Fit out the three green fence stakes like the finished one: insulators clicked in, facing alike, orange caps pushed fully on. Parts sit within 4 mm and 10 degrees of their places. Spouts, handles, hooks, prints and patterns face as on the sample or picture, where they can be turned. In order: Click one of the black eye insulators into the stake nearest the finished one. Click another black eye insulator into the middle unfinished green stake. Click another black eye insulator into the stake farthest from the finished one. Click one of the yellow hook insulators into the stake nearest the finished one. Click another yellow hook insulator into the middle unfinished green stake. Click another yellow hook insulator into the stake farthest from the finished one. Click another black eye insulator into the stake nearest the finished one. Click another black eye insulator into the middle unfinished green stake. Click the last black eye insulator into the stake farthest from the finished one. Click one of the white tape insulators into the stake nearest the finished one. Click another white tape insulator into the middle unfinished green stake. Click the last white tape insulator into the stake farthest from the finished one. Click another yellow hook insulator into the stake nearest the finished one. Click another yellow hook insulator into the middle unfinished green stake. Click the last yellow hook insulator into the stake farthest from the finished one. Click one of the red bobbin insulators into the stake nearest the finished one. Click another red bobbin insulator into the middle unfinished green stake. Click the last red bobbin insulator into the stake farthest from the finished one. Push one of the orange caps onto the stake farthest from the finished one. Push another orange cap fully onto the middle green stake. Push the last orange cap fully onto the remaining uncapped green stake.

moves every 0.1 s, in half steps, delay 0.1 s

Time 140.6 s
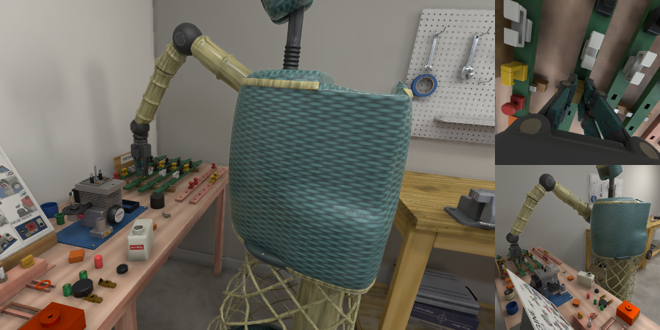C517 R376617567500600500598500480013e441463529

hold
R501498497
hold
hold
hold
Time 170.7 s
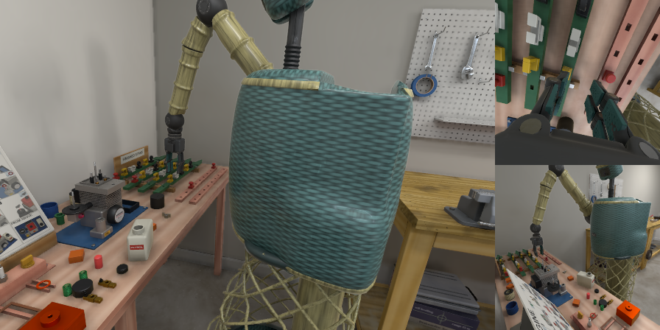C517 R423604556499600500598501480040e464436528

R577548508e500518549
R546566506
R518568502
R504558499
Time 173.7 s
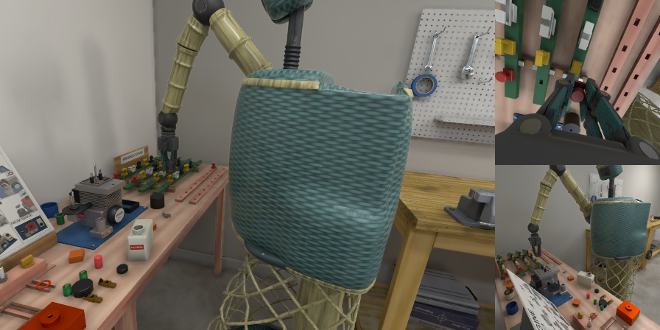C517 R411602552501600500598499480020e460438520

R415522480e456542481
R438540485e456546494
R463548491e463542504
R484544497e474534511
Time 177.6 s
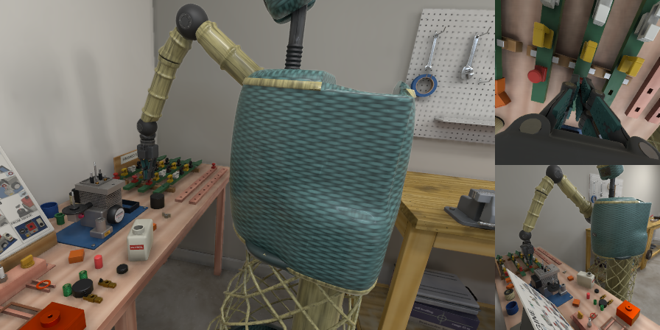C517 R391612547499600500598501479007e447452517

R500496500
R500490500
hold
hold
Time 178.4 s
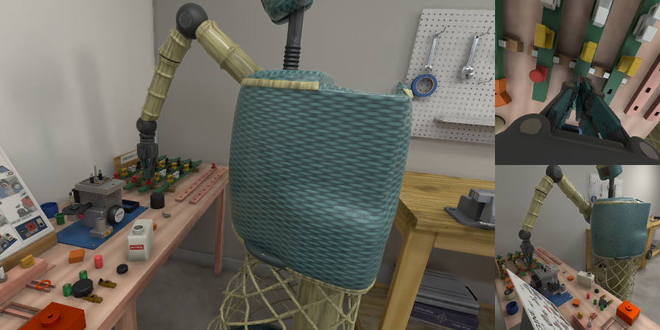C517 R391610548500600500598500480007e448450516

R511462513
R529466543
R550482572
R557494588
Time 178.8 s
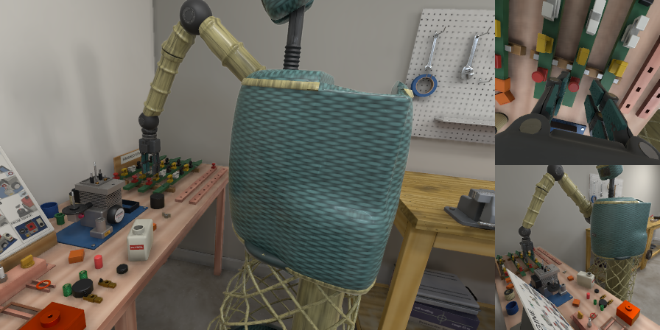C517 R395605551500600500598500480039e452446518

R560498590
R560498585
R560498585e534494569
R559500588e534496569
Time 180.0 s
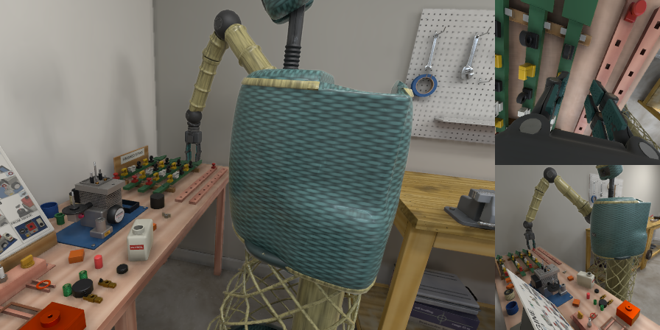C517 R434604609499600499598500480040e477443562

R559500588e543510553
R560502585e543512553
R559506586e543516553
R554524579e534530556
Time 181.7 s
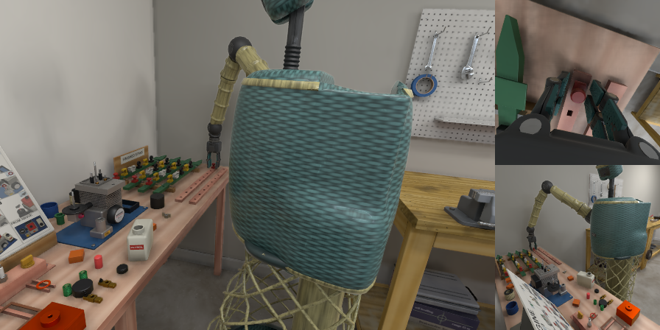C517 R457624643500600500598500479040e489462591

hold
hold
R499498498
hold
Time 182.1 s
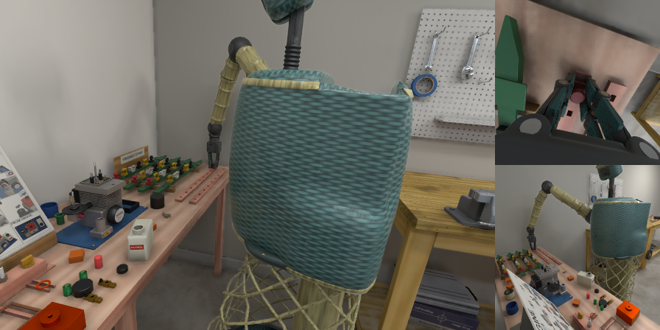C517 R457625643500600500598500479020e489462591

hold
R499486498
R499464498
R499436496
R496412489
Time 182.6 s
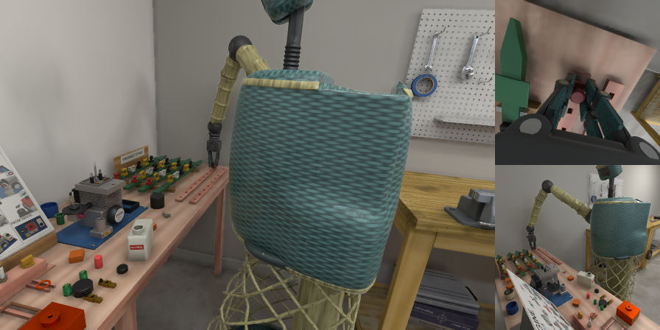C517 R457621644500600500598500480020e490460590

R487412468
R473430439
R462458418
R456482407
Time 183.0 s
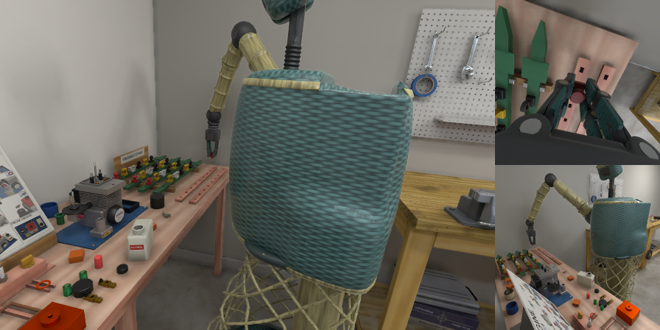C517 R454604637499600500598501480020e492447579

R457496403
R455500403e463484447
R455500403e465486446
R454500402500500500500e464486444
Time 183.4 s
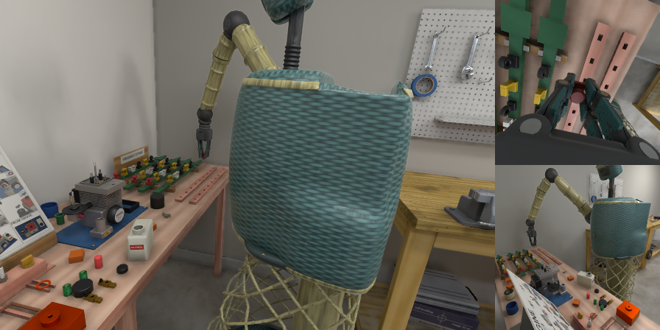C517 R444602616500600500598500480020e483441566

R454500402
R455500403
R455500405
R457500403
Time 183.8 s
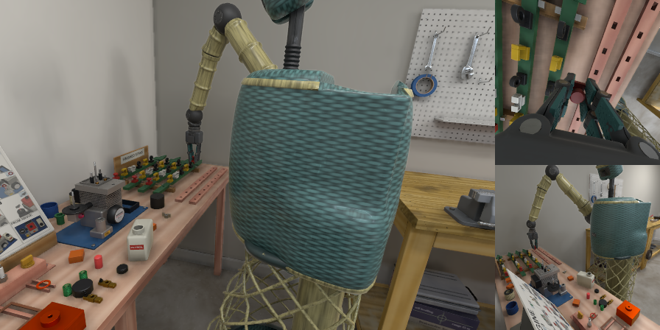C517 R434602595500600501598500480020e475438552

R454500402
R454500402
R455500403
R455500403
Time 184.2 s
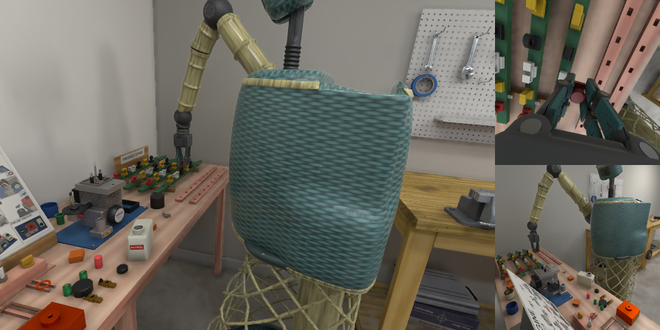C517 R424602574500600501598500480020e467437537

R455502403
R455506405
R462520418
R470538436
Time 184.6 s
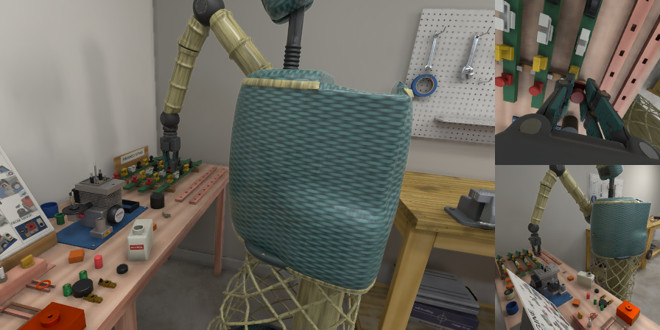C517 R414603553500600501598500480020e460438520

R481548462
R491546486
R499534498
R503518501
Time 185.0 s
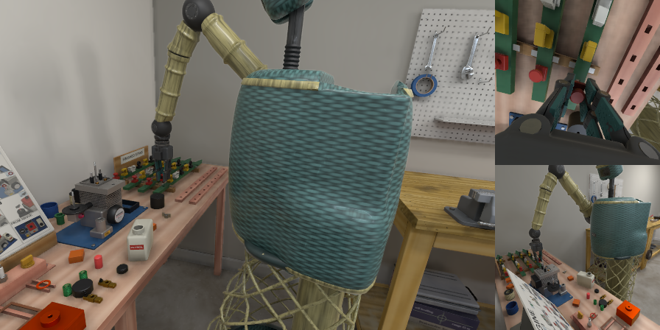C517 R410611543500600500598500480020e453444516

R502506499
R499502498
hold
hold
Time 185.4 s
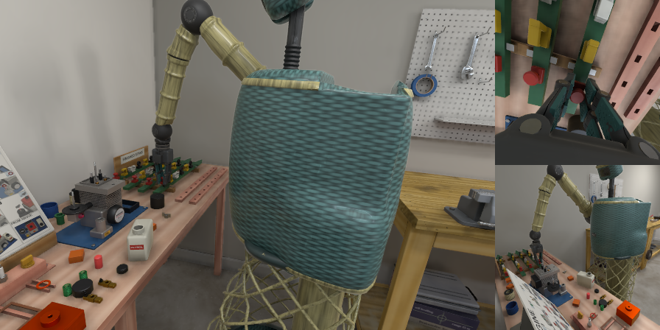C517 R410614543500600500598500480020e451446518

hold
R501502502
R501506502
R500508500
R500510500
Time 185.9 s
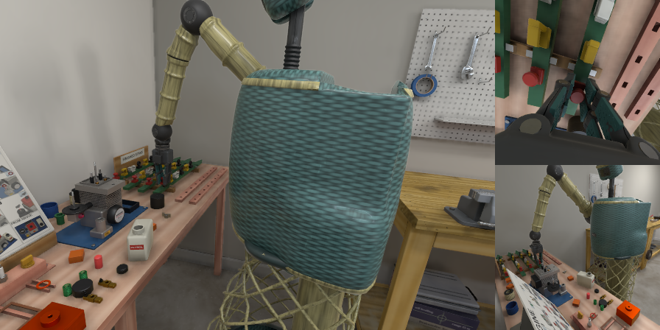C517 R410615544500600500598500480020e451447518

R500514500
R500516500
R500512500
hold
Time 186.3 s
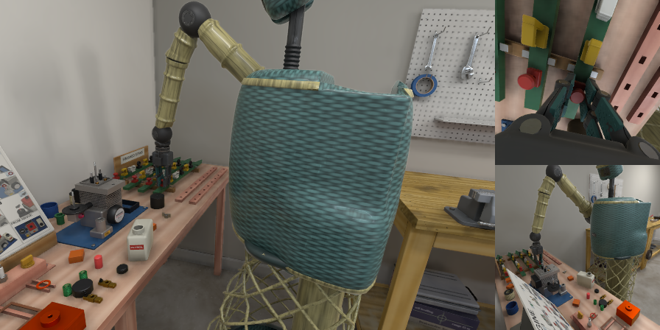C517 R410618544500600500598500480020e449449519

hold
hold
R500502500500500500516
R500498500
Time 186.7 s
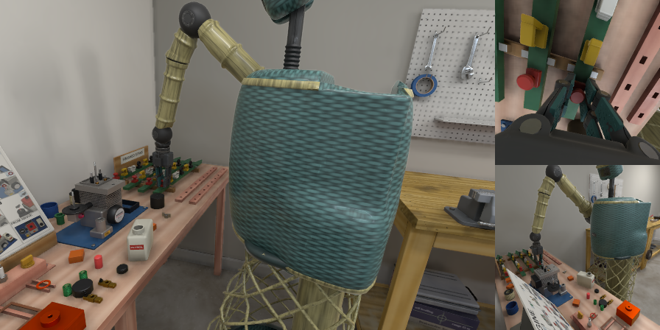C517 R410618544500600500598500480020e449449519

R499488498
R499474498
R501462497e521474493
R501462497500500500484e523474492
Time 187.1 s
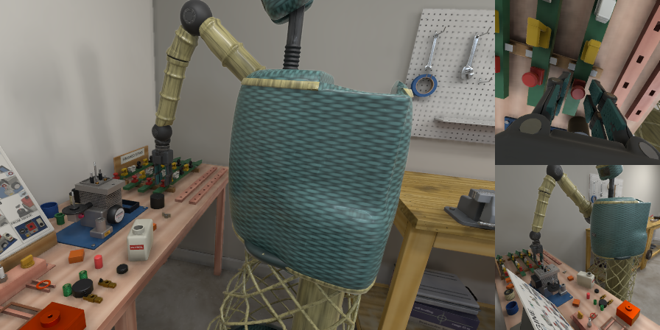C517 R410614544500600500598500480036e451447518

R500476500e515484493
R500492500500500500472e505496496
R498502501e498502501
R500510500e493506504
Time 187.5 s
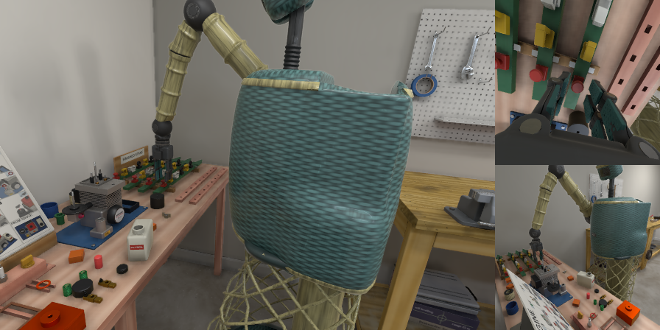C517 R410610543500600500598500480036e454443517

R500520500e487514506
R499528498e484520510
R499538498e480526511
R498546501e477530514
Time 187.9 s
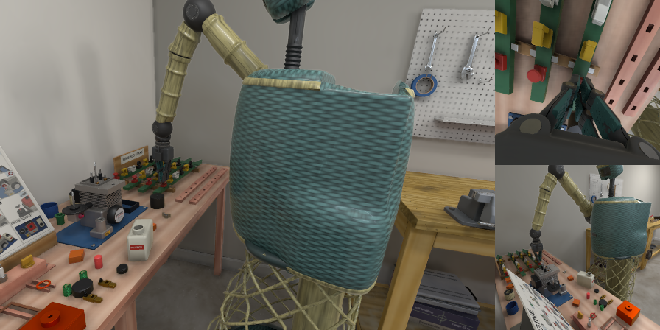C517 R410611543499600500598501479006e453444518

R498548501499500498497e477530514
R496544501
R496520501
R495504504
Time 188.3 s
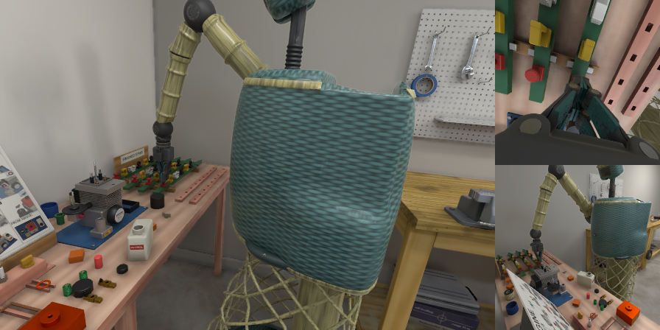C517 R411612543500600500598500479000e453444518

R495504504500500500500
R494506502500500500508
hold
hold
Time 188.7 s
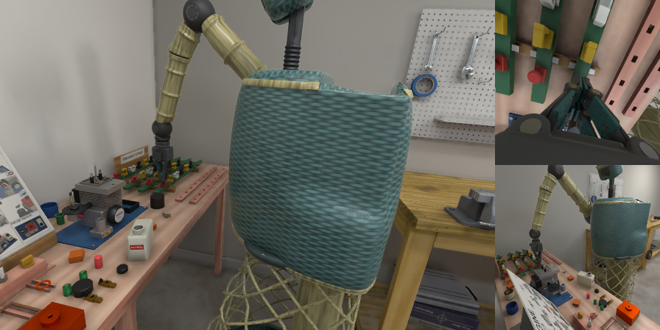C517 R410612544500600500598500480002e453444518

R502490489500500500534
R504478475500500500540
R507476445500500500531
R507484415500500500521
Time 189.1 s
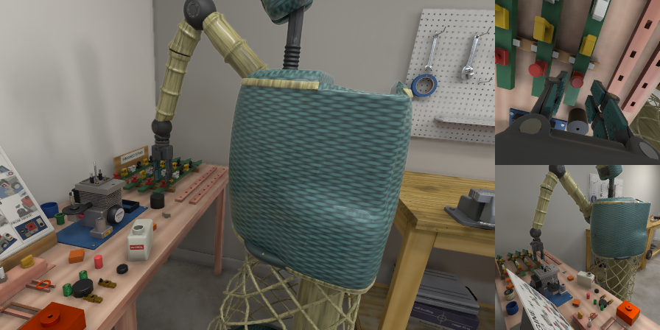C517 R410609540500600500598500480048e455442515

R509494402
R509500408e502490444
R507502445500500500500e504494488
R502500482e506494530
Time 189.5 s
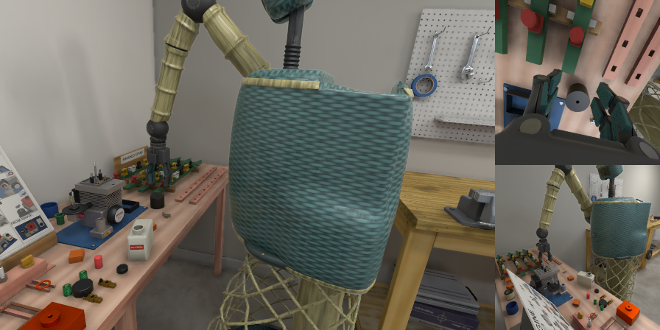C517 R412607522500600500598500480063e456439501

Re507496546
Re508498548
R499500498e506500544
Re506500542
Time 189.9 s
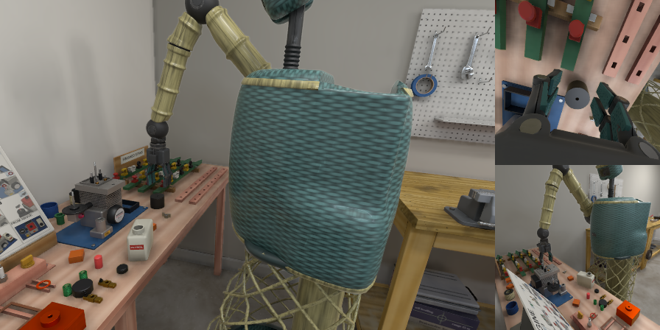C517 R412608520500600500598500480063e457438508

Re506500542
Re506502542
Re506504542
R502502487500500500506e503504527
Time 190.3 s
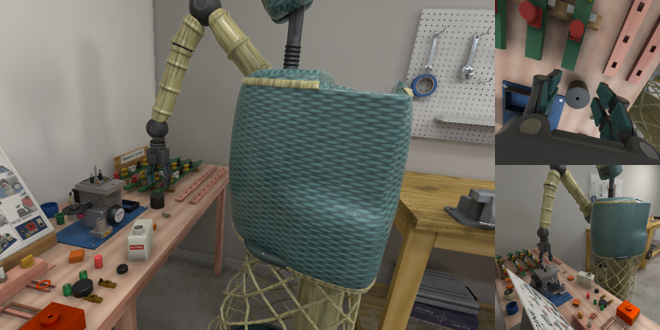C517 R412607520500600500598500480063e459438517

R504506461e494502489
R505510447e487504462
R504518456e482510466
R504522480
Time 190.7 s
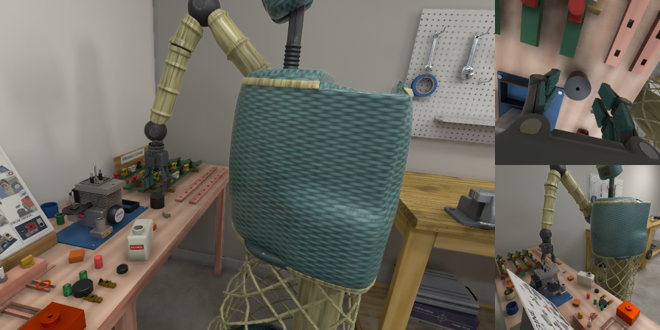C517 R413609512500600500598500480069e458439517

R501518496
R500510500
hold
R500502500
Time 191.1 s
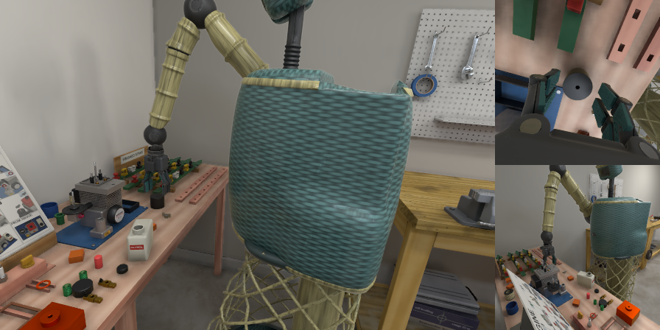C517 R413612510500600500598500479069e455441514

hold
hold
hold
hold
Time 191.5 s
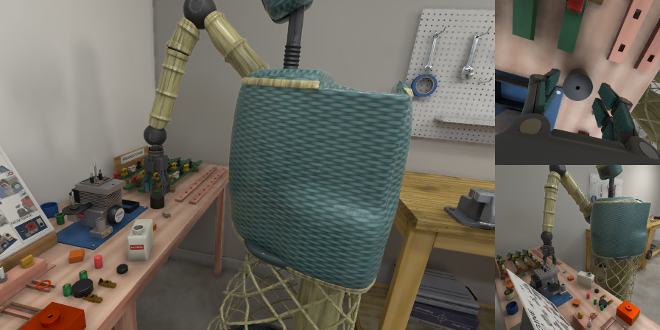C517 R413613511500600500598500480069e455442514

R501516496
R501530496
R499534498
R499528498
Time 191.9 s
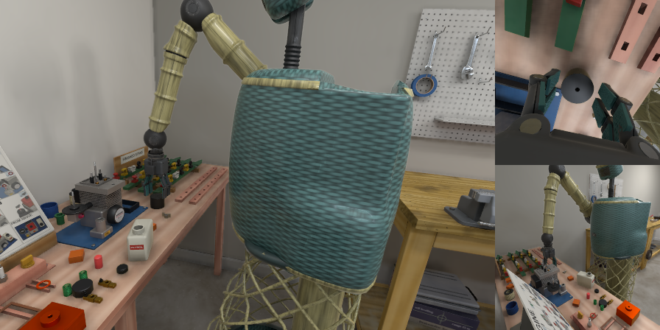C517 R413617510500600500598500480069e452444513

R502518499
R500508500
hold
R499502498
